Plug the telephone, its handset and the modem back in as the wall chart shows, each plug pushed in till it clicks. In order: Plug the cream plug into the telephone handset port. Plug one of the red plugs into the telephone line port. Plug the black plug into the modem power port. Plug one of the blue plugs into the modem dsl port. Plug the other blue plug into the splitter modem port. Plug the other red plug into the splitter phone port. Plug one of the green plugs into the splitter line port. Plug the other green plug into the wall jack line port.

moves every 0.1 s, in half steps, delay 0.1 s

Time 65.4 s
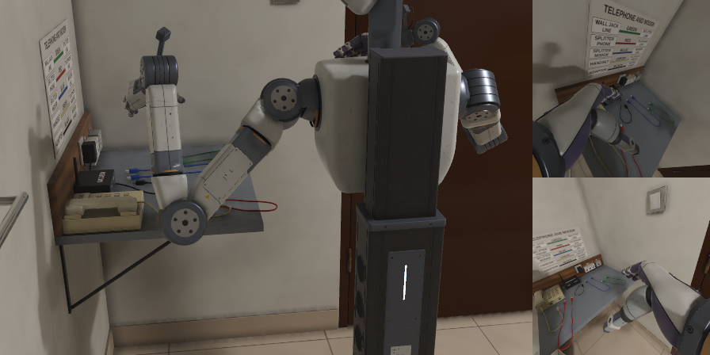C521 R559594727427562473448476582096t515488623i521606624m504606625r487607622l472604602e649640700 L433601655531557576594492468096t515512623i521394624m504394625r487393622l472396602e452650582

hold
R500494500 L500494500
R500482500e500482500 L500482500e500482500
R500464500e500464500 L500464500e500464500
R500450500e499450502 L500450500e497450500
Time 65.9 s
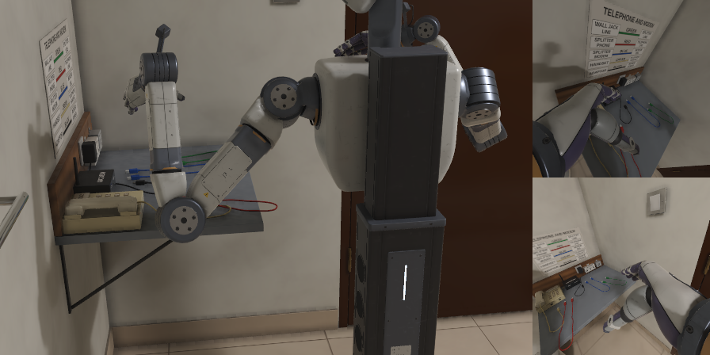C521 R559592727427562473448476582096t515488623i521606624m504606625r487607622l472604602e649638700 L433598655531557576594492468096t515512623i521394624m504394625r487393622l472396602e452648582

R500446500e499448504 L500446500e492448501
R500452500e500452503 L500450500e494452500
R500456500e500456500 L500456500e500456500
R500462500e500460497 L500462500e506460500
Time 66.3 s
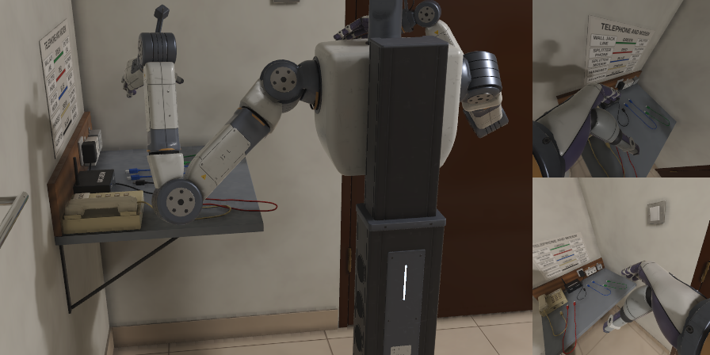C521 R559582727427562472448476582096t515488623i521606624m504606625r487607622l472604602e649628701 L433588655531557576594492468096t515512623i521394624m504394625r487393622l472396602e451638582

R500472500e501468493 L500472500e513472498
hold
R500498500
hold
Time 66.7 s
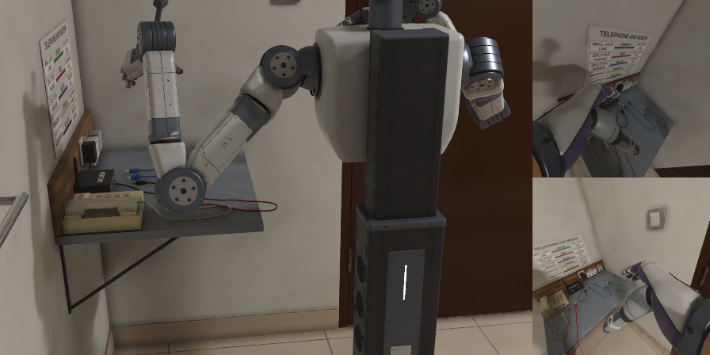C521 R559577727427562473448476582096t515488623i521606624m504606625r487607622l472604602e649622700 L433584655531557576594492468096t515512623i521394624m504394625r487393622l472396602e453632582

hold
hold
hold
B500500503
L500500500 B500500509
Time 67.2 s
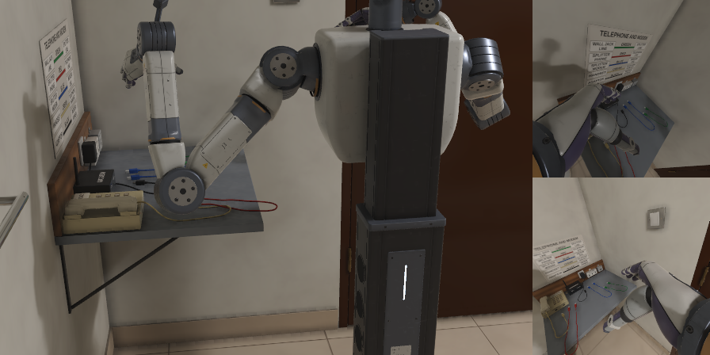C521 R559577727427562473448476582096t515488623i521606624m504606625r487607622l472604602e649622700 L433584655531557576594492468096t515512623i521394624m504394625r487393622l472396602e452632582

B500501516
B500502524
B500502532
B500502539
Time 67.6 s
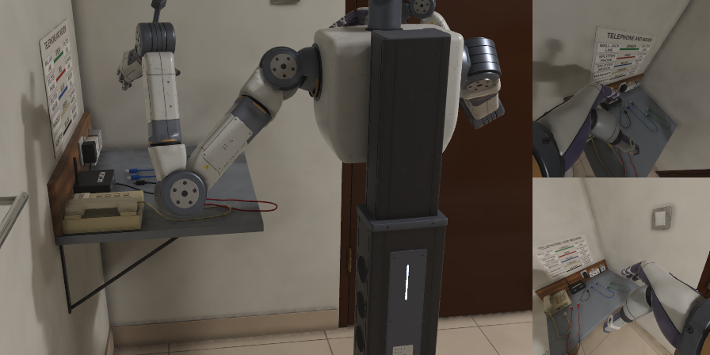C521 R554577727428562470445476580096t515488623i521606624m504606625r487607622l472604602e645622703 L432583650528557577596492471096t515512623i521394624m504394625r487393622l472396602e453632577

B500503546
B501503552
B501504559
B500504564
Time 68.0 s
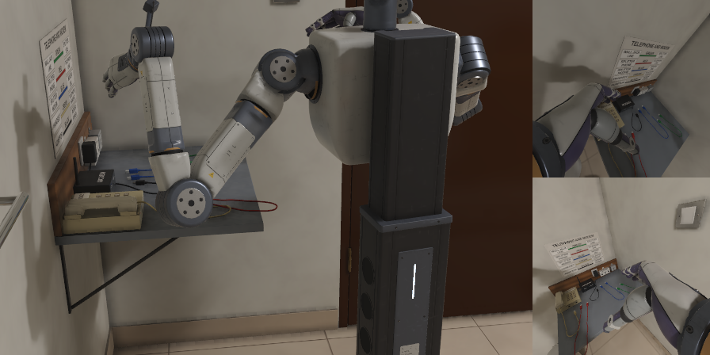C521 R538577724433562461435476572096t515488623i521606624m504606625r487607622l472604602e631622713 L426583632518557580598492484096t515512623i521394624m504394625r487393622l472396602e457632564

B501505570
B502505574
B502505578
B502505581
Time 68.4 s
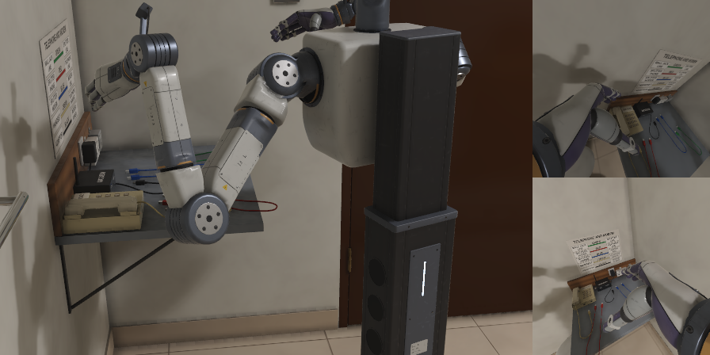C521 R514577717442562448422476558096t515488623i521606624m504606625r487607622l472604602e607622724 L423583604502557582600492504096t515512623i521394624m504394625r487393622l472396602e466632543

B502506584
B503506586
B504506587
B504506589
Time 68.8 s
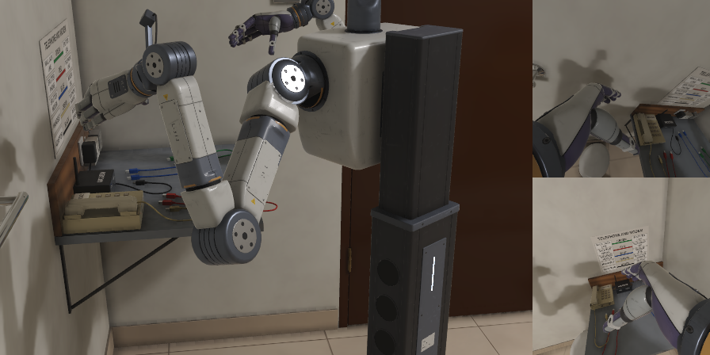C521 R487577702456562436411476538096t515488623i521606624m504606625r487607622l472604602e577622731 L425584571482557580596492527096t515512623i521394624m504394625r487393622l472396602e482632522

B504505589
B505505588
B505505587
B505504585
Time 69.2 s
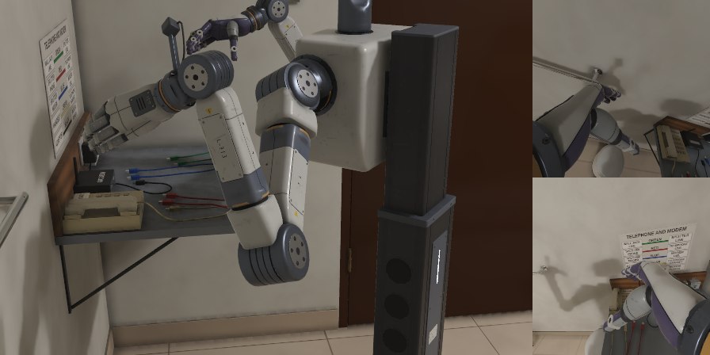C521 R463577681473562427404476514096t515488623i521606624m504606625r487607622l472604602e542622731 L436584538463557573586492550096t515512623i521394624m504394625r487393622l472396602e504632505

B505503582
B505503579
B504503575
B504503570
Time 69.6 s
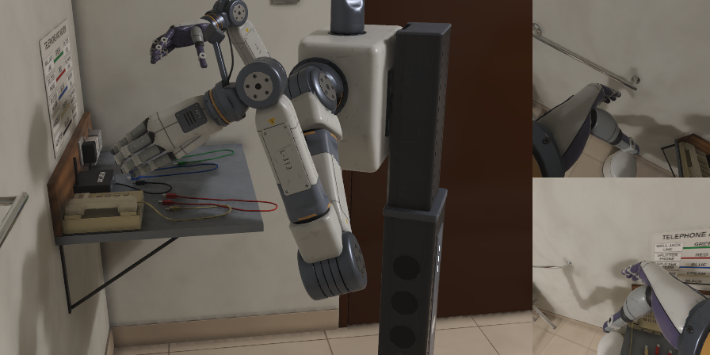C521 R446577656492562422403476491096t515488623i521606624m504606625r487607622l472604602e511622724 L453583512446557562572492569096t515512623i521394624m504394625r487393622l472396602e527632496

B504502565
B504501559
B504501554
B503501548
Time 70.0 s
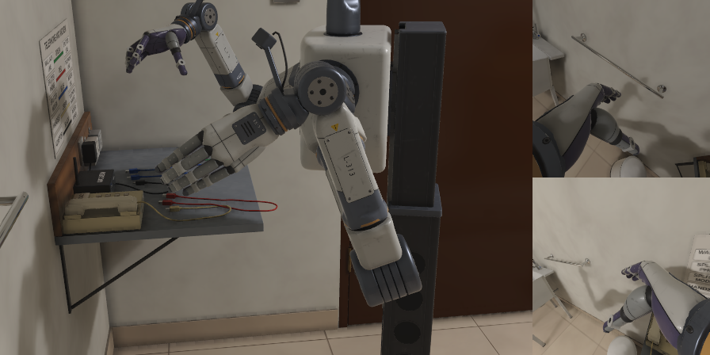C521 R437577634506563422407476473096t515488623i521606624m504606625r487607622l472604602e488622714 L472584494436557551557492582096t515512623i521394624m504394625r487393622l472396602e547632492

B503501540
B502500533
B502500526
B501500519
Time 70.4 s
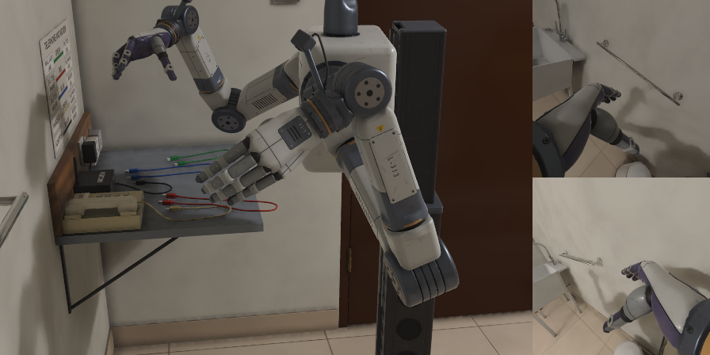C521 R433577620516563424411476462096t515488623i521606624m504606625r487607622l472604602e474622705 L485584485430557542547492588096t515512623i521394624m504394625r487393622l472396602e560632492

B501500511
hold
hold
hold
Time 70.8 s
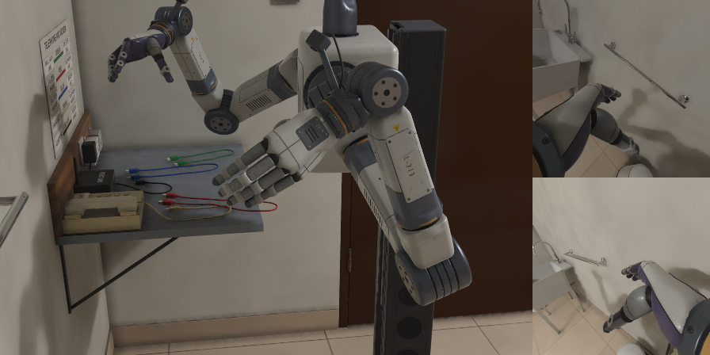C521 R433577616519562424412476458096t515488623i521606624m504606625r487607622l472604602e470622702 L489584483428557540543492590096t515512623i521394624m504394625r487393622l472396602e564632493

hold
hold
hold
Ri499500500m500496500
Ri497500500m500476497r500484501l500495502
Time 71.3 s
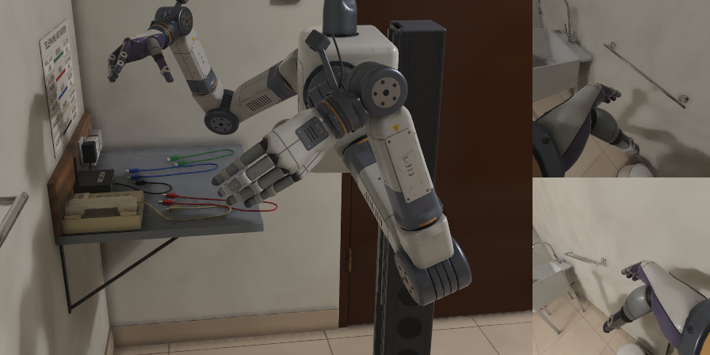C521 R433577616518562424412476459096t515488623i521606624m504606625r487607622l472604602e470622702 L489584483428557540544492590096t515512623i521394624m504394625r487393622l472396602e564632493

Ri496500500m501450480r500456492l502471507
Ri495500500m502446456r502439465l506443491
Rm502468458r503455448l507443463
Rm501489475l504470455
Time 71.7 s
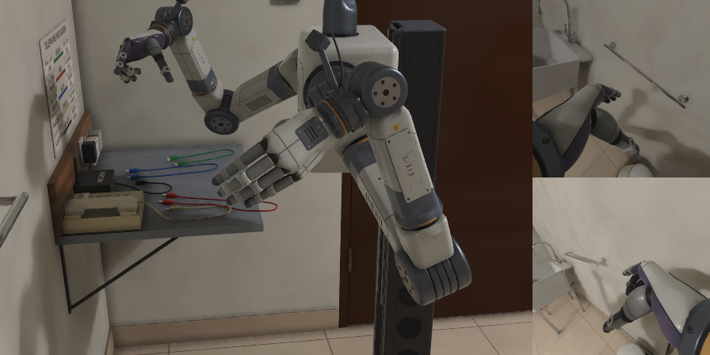C521 R433577616519562424412476459074t515488623i516605624m505548592r489548599l476556602e470622702 L489584483428557540544492590096t515512623i521394624m504394625r487393622l472396602e564632493

Rl500494469
Rm500499495l500500491
Rr500500496l501500496
hold
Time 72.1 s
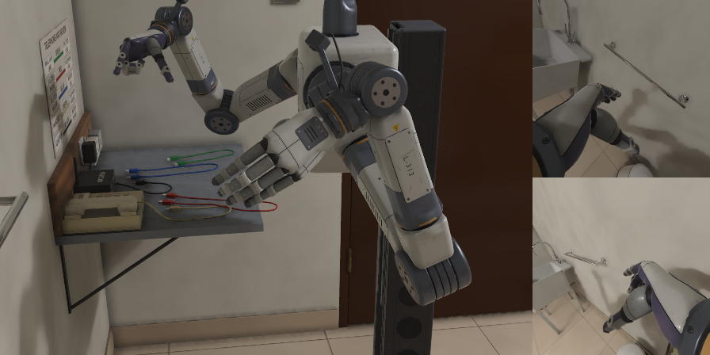C521 R433577616518562424412476459072t515488623i515605624m506544576r490540570l478538563e470622702 L489584483428557540544492590096t515512623i521394624m504394625r487393622l472396602e564632493

hold
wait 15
R501498498498500499500
R504496495495498496500
R509492489490498494500e503506497
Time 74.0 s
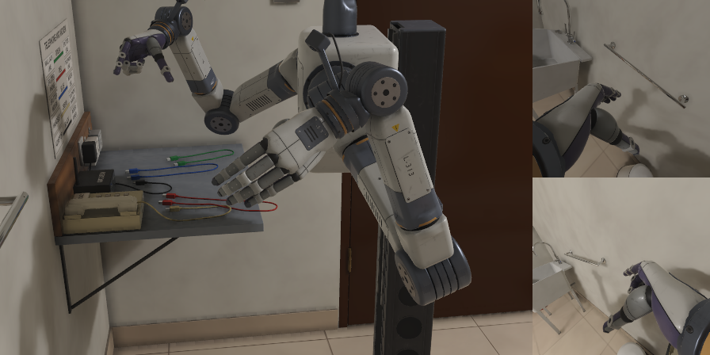C521 R433577616519562424412476459072t515488623i515605624m506544574r490540567l479539560e470622702 L489584483428557540544492590096t515512623i521394624m504394625r487393622l472396602e564632493

R516486485483496489500e504508498
R523480480476494482500e507512498
R529472475468492476500e508516494
R535464475462490470500e511520493
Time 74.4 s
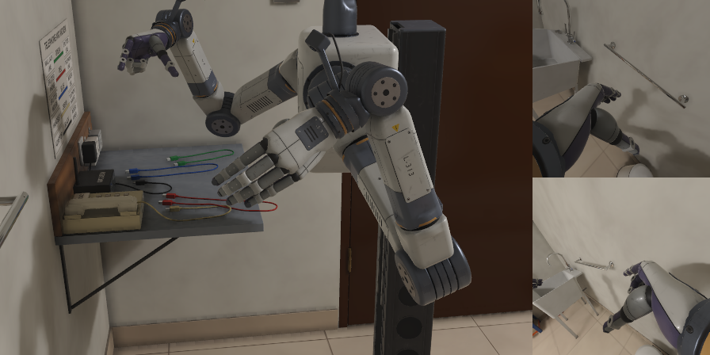C521 R437572611529546416411480459072t515488623i515605624m506544574r490540567l479539560e471625701 L489583483428557540544492590096t515512623i521394624m504394625r487393622l472396602e564632493

R539456476457486464500e512522492
R540448481453484457500e513526490
R542442488446482449500e518530489
R541434498442478442500e520532488
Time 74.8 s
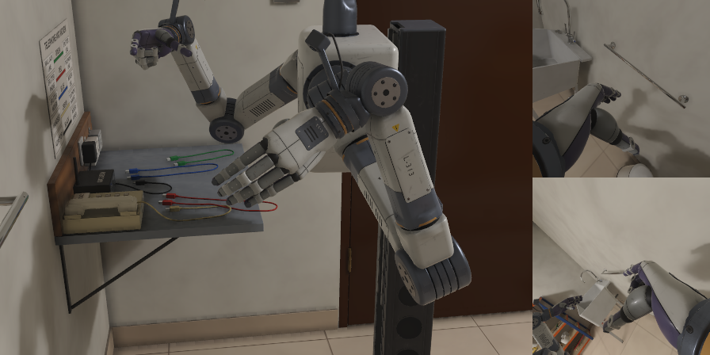C521 R445562607543513411411490455072t515488623i515605624m506544574r490540567l479539560e473628700 L489584483428557540544492590096t515512623i521394624m504394625r487393622l472396602e564632493

R538430508438472434500e522534487
R529428522435468426500e524536484
R517428536433462419500e526538482
R501432551431456412500e530536481
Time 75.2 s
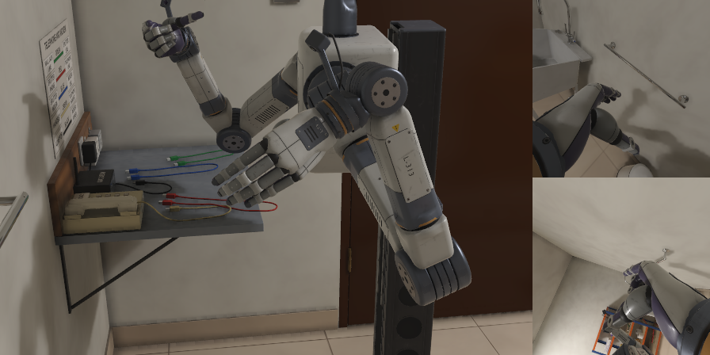C521 R452545611551452428421508439072t515488623i515605624m506544574r490540567l479539560e477634698 L489584483428557540544492590096t515512623i521394624m504394625r487393622l472396602e564632493

R485442564427450406500e531538479
R469458573426444402500e535540477
R451480579423440400500
R434504580419436397500
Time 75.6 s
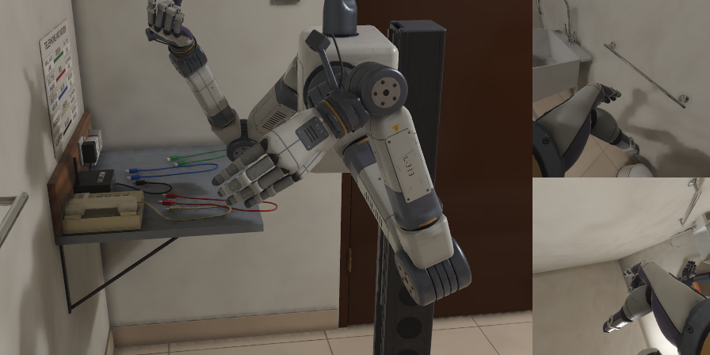C521 R447533626517403480457511410072t515488623i515605624m506544574r490540567l479539560e483641694 L489584483428557540544492590096t515512623i521394624m504394625r487393622l472396602e564632493

R422534576418432396500
R416562565414430398500
R416590552409430397500e547538472
R423616534405432395500e549534476
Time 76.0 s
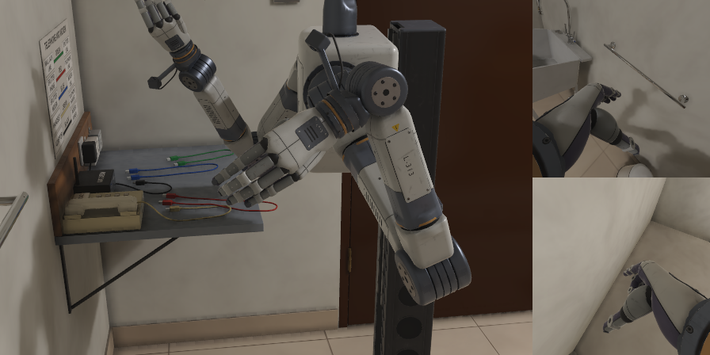C521 R429541642445421526498470405072t515488623i515605624m506544574r490540567l479539560e492649690 L489583483428557540544492590096t515512623i521394624m504394625r487393622l472396602e564632493

R437638515402436396500e551532478
R454656495402442396500e552532473
R476666482401450397500e553528474
R494664482407466405500e554524480
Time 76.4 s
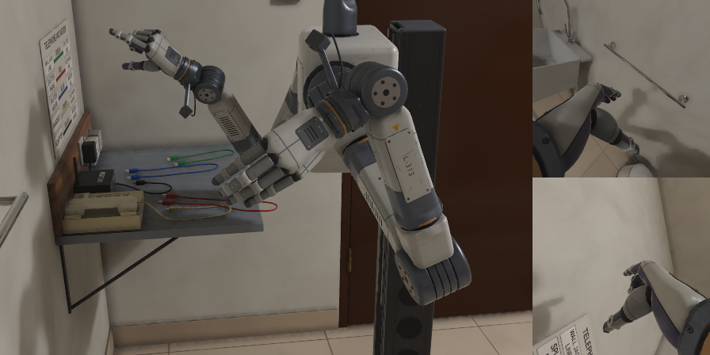C521 R415573644402499519490418444072t515488623i515605624m506544574r490540567l479539560e502655685 L489584483428557540544492590096t515512623i521394624m504394625r487393622l472396602e564632493

R505652497415486417500e554520486
R510632519427506432500e551516493
R514620536433520440500e549512495
R519610542438530450500e548510496
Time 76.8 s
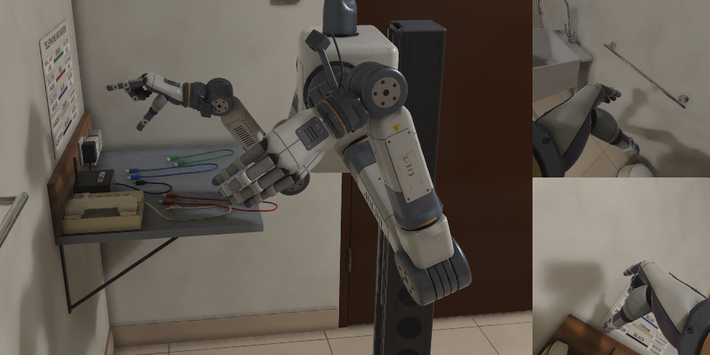C521 R417605644416555495446416494072t515488623i515605624m506544574r490540567l479539560e513660682 L489584483428557540544492590096t515512623i521394624m504394625r487393622l472396602e564632493

R525604545440536454500e545508496
R530596544443538459500e544508498
R535588543448542466500e542506497
R539580541452544470500e541504495
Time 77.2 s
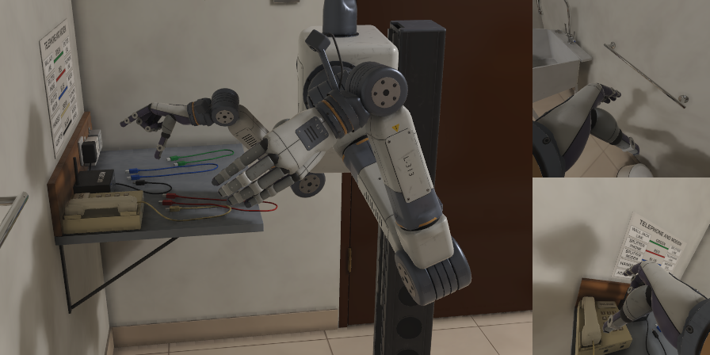C521 R423627653434574485428444540072t515488623i515605624m506544574r490540567l479539560e523662682 L489584483428557540544492590096t515512623i521394624m504394625r487393622l472396602e564632493

R542572541457544474500e538502496
R541564538461544478500e534502497
R540558537466544481500e531502498
R540550534470542485500e527500496
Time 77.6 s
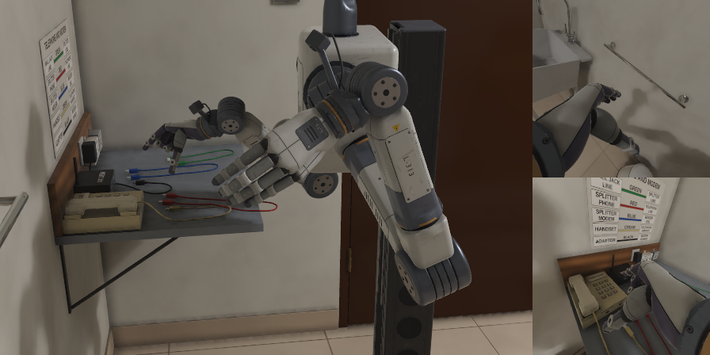C521 R431641661442579481438473574072t515488623i515605624m506544574r490540567l479539560e532662682 L489584483428557540544492590096t515512623i521394624m504394625r487393622l472396602e564632493

R539544531475538486500e525500498
R536536526478534489500e521500497
R532530524484532491500e518500497
R527526521487526494500e515500497
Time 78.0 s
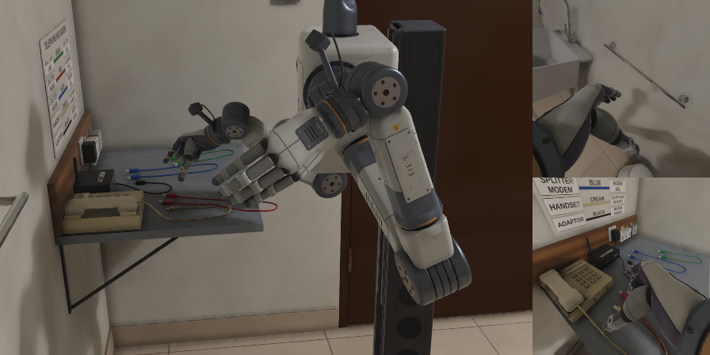C521 R439650667443580481459492591072t515488623i515605624m506544574r490540567l479539560e538662681 L489584483428557540544492590096t515512623i521394624m504394625r487393622l472396602e564632493

R522520514491522495500e514500499
R517514511493516496500e508498499
R510510506494510498500e506498500
R506506505
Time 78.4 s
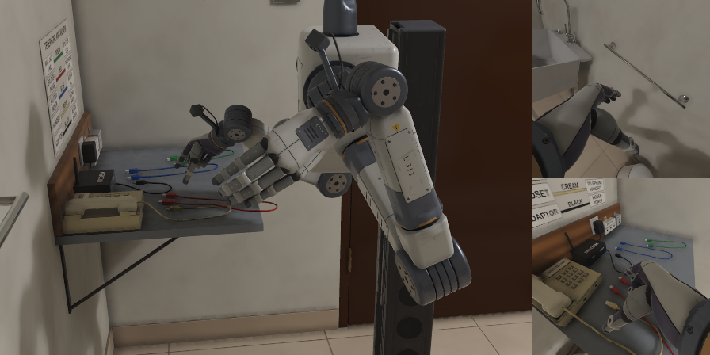C521 R443653670443581484472499596072t515488623i515605624m506544574r490540567l479539560e541662681 L489584483428557540544492590096t515512623i521394624m504394625r487393622l472396602e564632493

hold
hold
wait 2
R498520499t500511502i500483502
R498540499
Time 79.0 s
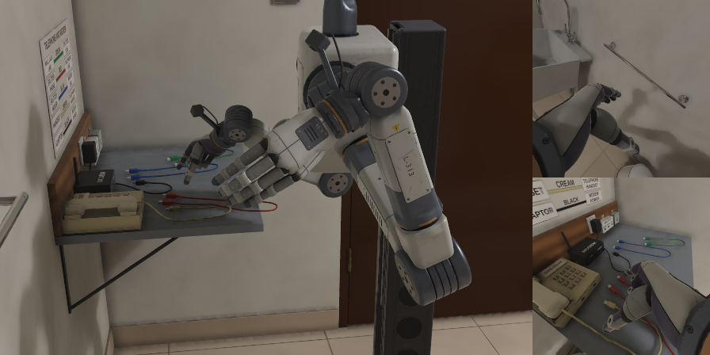C521 R444654670443581484473500596072t515488623i515605624m506544574r490540567l479539560e542662681 L489584483428557540544492590096t515512623i521394624m504394625r487393622l472396602e564632493

R501552498501500498500t500513501i500486501
R502552501t500510500i500490500e529494509
R500544500t500509499i500490499e522494508
R500534500t500509499i500490499e516496506
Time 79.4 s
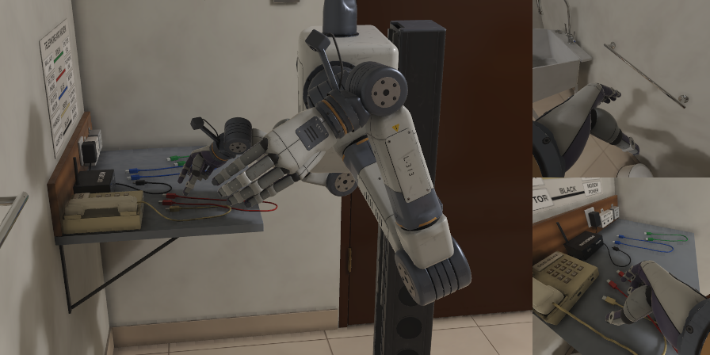C521 R444663670444581484473500596047t515503625i515586626m506544574r490540567l479539560e547661682 L489584483428557540544492590096t515512623i521394624m504394625r487393622l472396602e564632493

R500518500t500510500i500488500e510498501
Rt500511500i500489500e504500501
R500500500t500510500i500496500
Rt500510500i500496500
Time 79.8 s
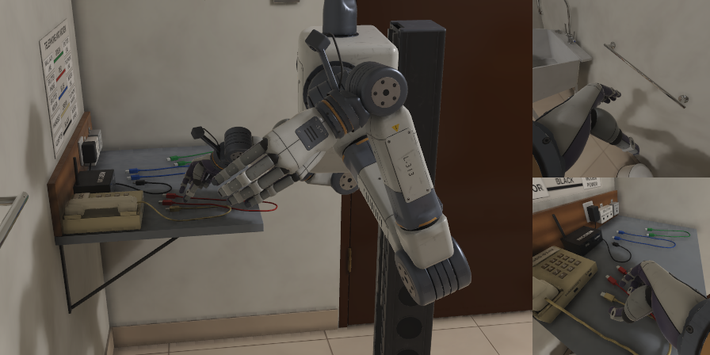C521 R444668670444581484473500596027t515515625i515571625m506543574r490540567l479539560e549661683 L489584483428557540544492590096t515512623i521394624m504394625r487393622l472396602e564632493

Rt500502499i500495499r500500499l500500499
Rt501515496i503479494m500500498r500500497l500500498
Rt500505499i501495499m500500499r500500499l500500499
Rt499499501i499506502m500500501r500500501l500500501
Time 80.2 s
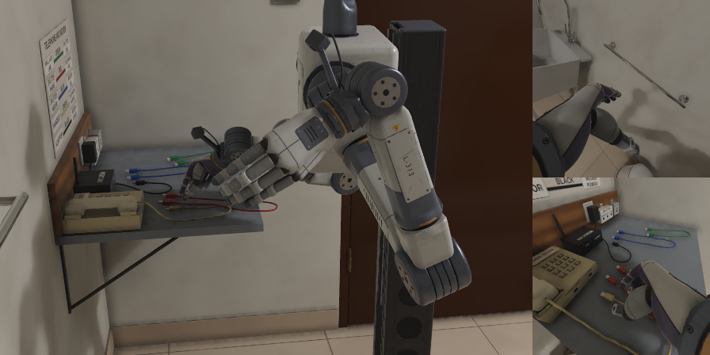C521 R444668670444581484473500596012t516525623i516562623m506543574r490540565l479539559e549661683 L489584483428557540544492590096t515512623i521394624m504394625r487393622l472396602e564632493

R497504500t499495502l500500501
R494508500
R493510499500502500500
R491508498
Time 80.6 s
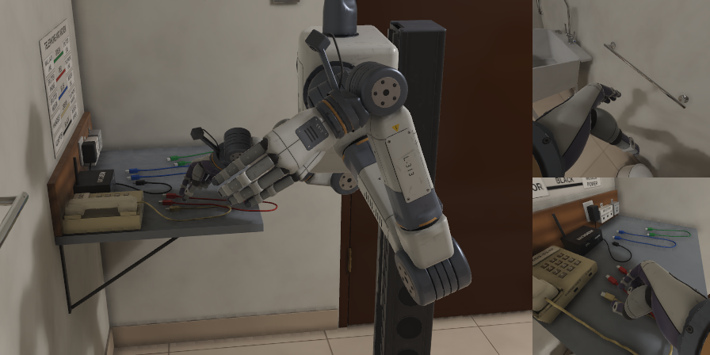C521 R443669670444581484473500596015t515525624i515567625m506544575r490540566l479539560e549661682 L489584483428557540544492590096t515512623i521394624m504394625r487393622l472396602e564632493

R491508498
R493510499
R493510499
R493510499
